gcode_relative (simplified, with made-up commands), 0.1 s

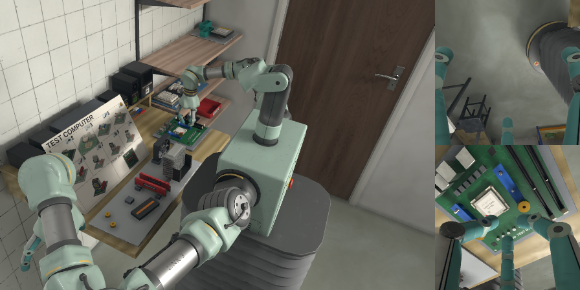R 475 -503 81, 0 1 -100, -93 -37 0, 28, tips 0 -22 146, 19 11 147, -19 11 146. L 328 427 308, 0 0 -100, 30 -95 0, 142, tips 0 82 147, 71 -41 147, -71 -41 147. Base. Camera -89 765 1011, 24 -76 -60, -92 -38 12

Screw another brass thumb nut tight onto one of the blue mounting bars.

T1 G91 G1 X0.5 Y21.6 Z9.4 A0.0 B0.0 C1.1 S28.0
